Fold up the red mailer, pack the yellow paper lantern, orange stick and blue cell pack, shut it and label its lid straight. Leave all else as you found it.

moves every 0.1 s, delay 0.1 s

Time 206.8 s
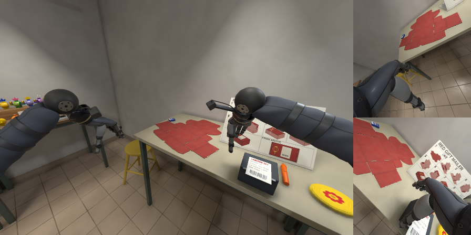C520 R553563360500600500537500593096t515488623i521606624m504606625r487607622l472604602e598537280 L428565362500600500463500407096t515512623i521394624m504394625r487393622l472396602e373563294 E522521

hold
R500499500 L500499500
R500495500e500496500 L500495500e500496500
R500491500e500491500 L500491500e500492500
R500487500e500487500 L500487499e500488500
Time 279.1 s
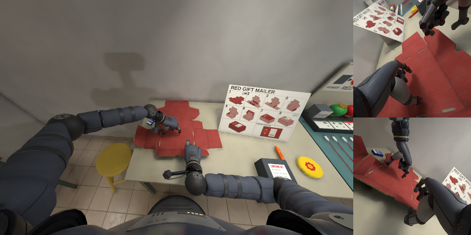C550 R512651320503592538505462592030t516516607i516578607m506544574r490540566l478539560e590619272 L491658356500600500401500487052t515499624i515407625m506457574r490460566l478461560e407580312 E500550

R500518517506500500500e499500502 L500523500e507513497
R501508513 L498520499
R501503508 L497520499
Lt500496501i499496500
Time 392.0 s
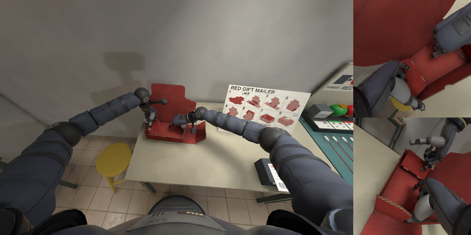C550 R498659364488599505405487527052t515501624i515592625m507544575r490540566l478539560e583592307 L461643361494587450488450414072t515513623i515395624m506457574r490460566l478461560e403585308 E500550

Li500504501
Li500504501
Li500504501
Li500504501
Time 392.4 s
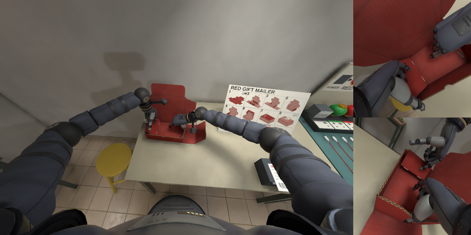C550 R498659364488599505405487527052t515501624i515592625m507544575r490540566l478539560e583592307 L461643361494587450488450414069t515513623i515400625m506457574r490460566l478461560e403585308 E500550

Li500504501
hold
Li500502501
hold
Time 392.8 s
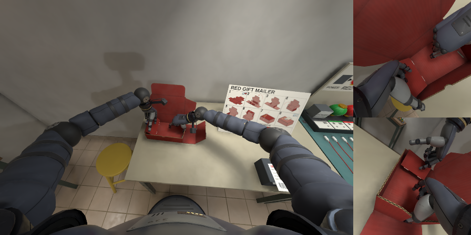C550 R498659364488599505405487527052t515501624i515592625m507544575r490540566l478539560e583592307 L461643361494587450488450414067t515513623i516404626m506457574r490460566l478461560e403585308 E500550

Li500501500
hold
Li500499500
hold
hold
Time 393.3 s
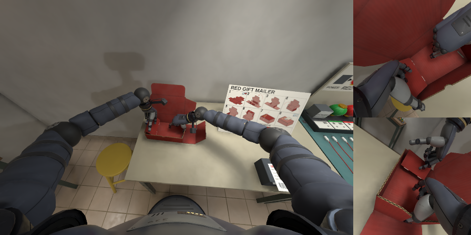C550 R498659364488599505405487527052t515501624i515592625m507544575r490540566l478539560e583592307 L461643361494587450488450414067t515513622i516405626m506457574r490460566l478461560e403585308 E500550

Li499499499
Li499498499
Li499497499
hold
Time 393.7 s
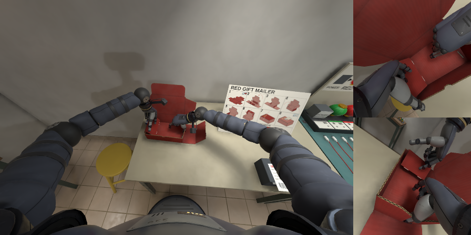C550 R498659364488599505405487527052t515501624i515592625m507544575r490540566l478539560e583592307 L461643361494587450488450414067t515513622i515404626m506457574r490460566l478461560e403585308 E500550

Li500497499
hold
hold
Li500499500
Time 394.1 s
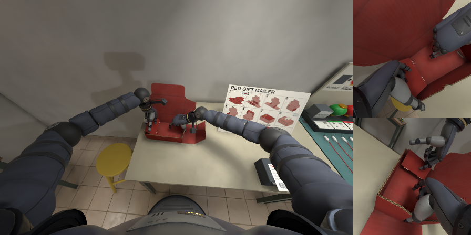C550 R498659364488599505405487527052t515501624i515592625m507544575r490540566l478539560e583592307 L461643361494587450488450414069t515513623i515401625m506457574r490460566l478461560e403585308 E500550

Li499500500
Li500501500
hold
Li500502500
Li500502501
Li500502501
Li500502501
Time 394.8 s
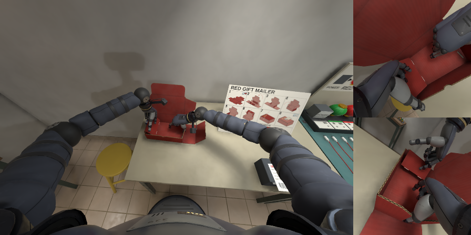C550 R498659364488599505405487527052t515501624i515592625m507544575r490540566l478539560e583592307 L461643361494587450488450414068t515513623i515403626m506457574r490460566l478461560e403585308 E500550

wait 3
Li500499500
hold
Li500498499
hold
Li500497499
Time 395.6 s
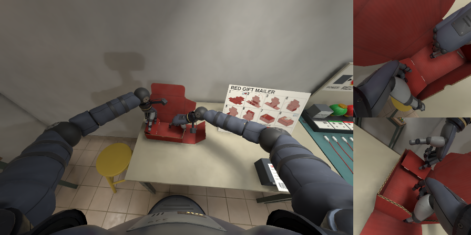C550 R498659364488599505405487527052t515501624i515592625m507544575r490540566l478539560e583592307 L461643361494587450488450414067t515513623i516404626m506457574r490460566l478461560e403585308 E500550

hold
hold
Li499500500
hold
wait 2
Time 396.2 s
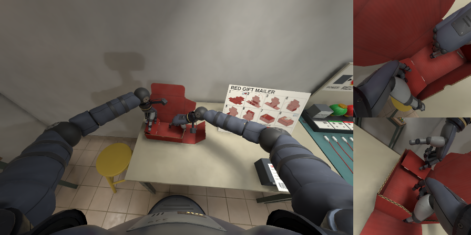C550 R498659364488599505405487527052t515501624i515592625m507544575r490540566l478539560e583592307 L461643361494587450488450414068t515513623i515402626m506457574r490460566l478461560e403585308 E500550

Li500501500
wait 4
Li500501500
hold
hold
Li500501501
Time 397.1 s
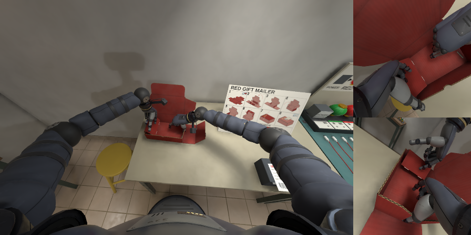C550 R498659364488599505405487527052t515501624i515592625m507544575r490540566l478539560e583592307 L461643361494587450488450414068t515513623i515404626m506457574r490460566l478461560e403585308 E500550

hold
Li500502501
Li500501500
hold
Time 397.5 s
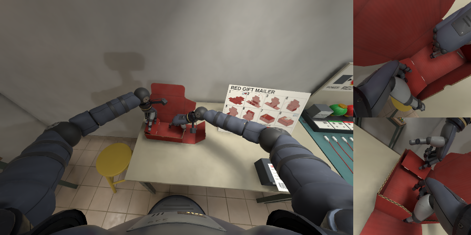C550 R498659364488599505405487527052t515501624i515592625m507544575r490540566l478539560e583592307 L461643361494587450488450414067t515513623i516405627m506457574r490460566l478461560e403585308 E500550

Li500498499
hold
Li500497499
hold
Li499498500
Li499499500
Li499500500
hold
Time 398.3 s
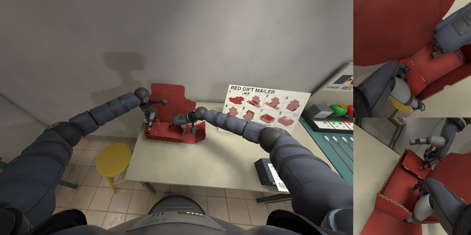C550 R498659364488599505405487527052t515501624i515592625m507544575r490540566l478539560e583592307 L461643361494587450488450414068t515513622i515403626m506457574r490460566l478461560e403585308 E500550

hold
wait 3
R484500496497499493500
R471502493495500487500
R476506496497500490500 Li501500500
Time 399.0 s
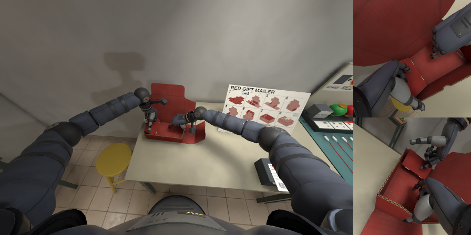C550 R495659364491600503404491527052t515501624i515592625m507544575r490540566l478539560e580591309 L461643361494587450488450414068t515513622i515403626m506457574r490460566l478461560e402585308 E500550

R490512499
R499515499e493504500
R503517499
R503518499499500499500i500502500 Li500497499
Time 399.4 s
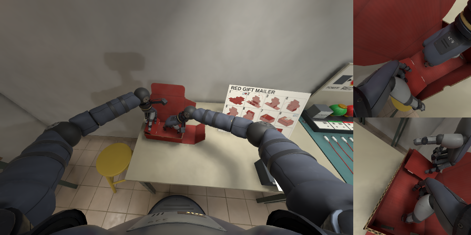C549 R489661363499600501404499527051t515501624i515591626m507544575r490540566l478539560e573590313 L461643361494587451488450414068t515513622i516403626m506457574r490460566l478461560e403585308 E500550

Li500493498
Rt500501501i500503500 Li499492498
Li499492498
Li499494498
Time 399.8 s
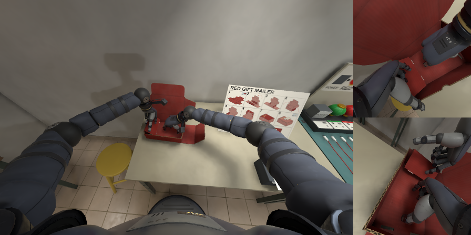C549 R488661364499600501404499527052t515500624i515590626m507544575r490540566l478539560e572590313 L461643361494587451488450414070t515513622i516398625m506457574r490460566l478461560e403585309 E500550

Ri500505499 Li499496498
hold
hold
Rt499502500i499505500 L499502503i499500500
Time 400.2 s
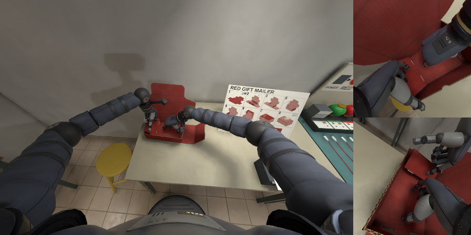C549 R488661364500600500404500528052t515501625i515591625m507544575r490540566l478539560e572590314 L462642361494587451488450414072t515512623i516394623m506457574r490460566l478461560e403585309 E500550

Ri499506500 Li499502500
Li499504501
Li499506502
Li499506502
Ri499506499 Li499507502
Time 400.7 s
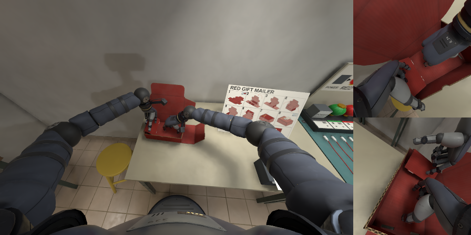C549 R488661364499600501404499527051t515501624i515591626m507544575r490540566l478539560e572590314 L461642361494587451488450414071t515512623i515396624m506457574r490460566l478461560e403585309 E500550

Li499506501
Ri500507498 Li499505501
hold
Ri500503499 Li500502501
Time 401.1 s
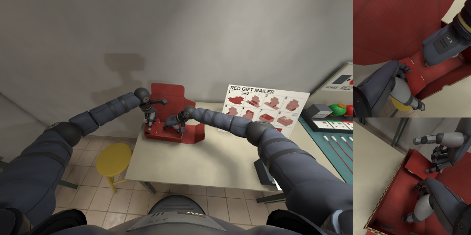C549 R488661364500600500404499527053t515501624i515594625m507544575r490540566l478539560e572590314 L461642361494587451488450414067t515512623i515404626m506457574r490460566l478461560e403585309 E500550

Ri500499501
hold
Ri500498501
Rt499503501i500497501
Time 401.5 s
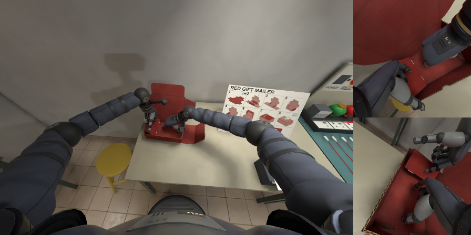C549 R488661364500600500404500528055t515500624i515596625m507544575r490540566l478539560e571590314 L461642361494587451488450414067t515513622i515405626m506457574r490460566l478461560e403585309 E500550

Li500499500
Rt499504501i500496501 Li500498499
hold
Rt499505500i501496500 Li501497499
Ri501495500
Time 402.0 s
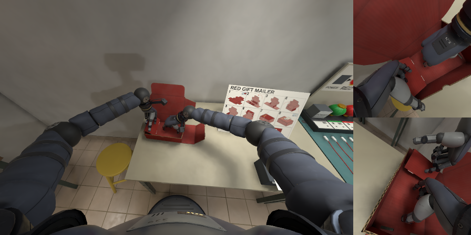C549 R488661364500600500404500528055t515500625i515595625m507544575r490540566l478539560e571590314 L461642361494587451488450414067t515513622i515405626m506457574r490460566l478461560e403585309 E500550

Li500497500
Rt499506501i501494501 Li500498500
hold
Rt499507501i501493501 Li499499499
Ri501492501
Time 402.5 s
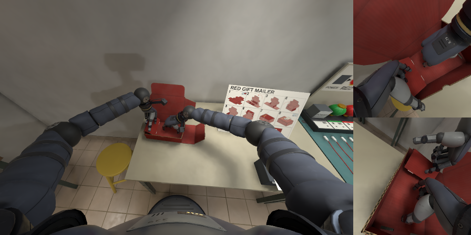C549 R488661364500600500404500528055t515500624i515595625m507544575r490540566l478539560e571590314 L461642361494587451488450414068t515513622i516402626m506457574r490460566l478461560e403585309 E500550

hold
Ri501491501
Rt499508500
Li499500500
Rt499509501i501490502 Li499501500
Li499502501
Rt499510501i501489501
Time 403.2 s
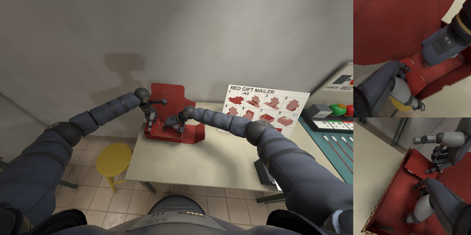C549 R488661364500600500404500528055t515499624i515595625m507544575r490540566l478539560e571590314 L461642361494587451488450414068t515513623i515402625m506457574r490460566l478461560e403585309 E500550

Ri501489501 Li500502501
Ri501488501 Li500502500
Rt499511501 Li500501500
Li500499499
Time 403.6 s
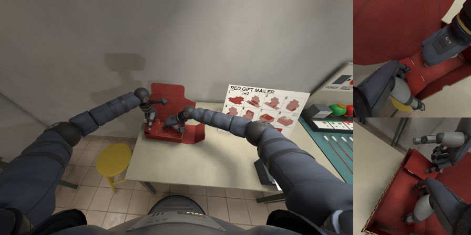C549 R488661364500600500404500528054t515500624i515594625m507544575r490540566l478539560e572590314 L461642361494587451488450414067t515513623i515404626m506457574r490460566l478461560e403585309 E500550

Ri500489501
Rt499511501
hold
Rt499512501
hold
Li500501501
Ri501490501
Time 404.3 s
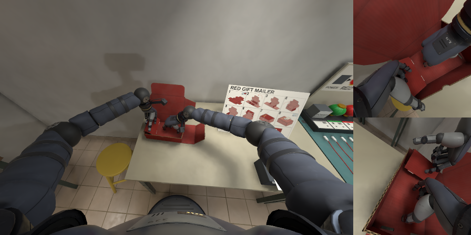C549 R488661364500600500404499528053t515500624i515592625m507544575r490540566l478539560e572590314 L461642361494587451488450414067t515513623i515404626m506457574r490460566l478461560e403585309 E500550

Rt500513501
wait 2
Li500499500
Li500499499
Li500498499
Rt500514501 L499502503500501501500i500497499
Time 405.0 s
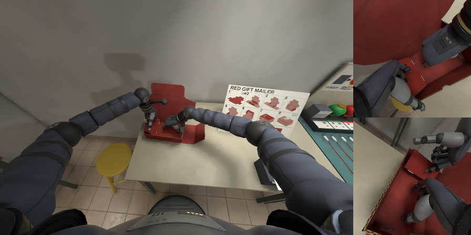C549 R488661364500600501404500528053t515500624i515592625m507544575r490540566l478539560e572590314 L461642361494587451488450414067t515513623i516405626m506457574r490460566l478461560e403585309 E500550

R504520499 L495501502500503503500
R504521499t500514500 L490501502500504505500i499498500
L487502503
L486503504499499500500
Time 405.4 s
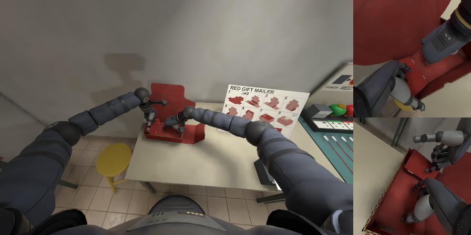C549 R488661364500600501404499528053t515500624i515592626m507544575r490540566l478539560e571590314 L459642361489587452487450414069t515513623i517402626m506457574r490460566l478461560e402584309 E500550

L486503504499497497500
Rt500515501i501489500 L485505503499496496500i496499499
R503521499 L486506503i494499499
L488507504i492499498
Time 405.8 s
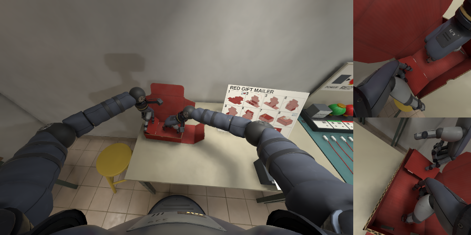C549 R488661364500600501404499527053t515501624i515593625m507544575r490540566l478539560e571590314 L456641361494587452485452414068t515513623i521402626m506457574r490460566l478461560e398584307 E500550

Ri500490501 L491507504498498502500i490499498
Li490498498
Rt500511501i500493501 Li490498499
Rt500510501i501494501 Li492498499
